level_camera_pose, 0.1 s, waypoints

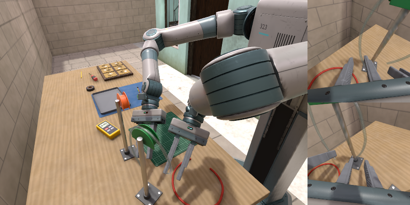R -60 493 427, -14 61 -78, -89 27 37, 34. L 36 493 351, -43 61 -67, -90 -27 33, 34. Camera 606, -3 54 84, 100 5 0
R485623357486561422411527537034 L509623338457561433410473533034

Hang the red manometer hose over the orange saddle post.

R487614368486561422411527537034 L516614347457561433410473533034
